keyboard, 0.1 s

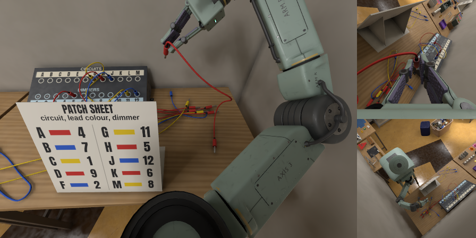R -20 141 430, -73 68 -4, -56 -56 61, 15. Base. Head -2 47. Camera 1312, 0 73 68, 100 0 0

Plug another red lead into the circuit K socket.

> a22 f10 w7 k2 e3 j1 x15
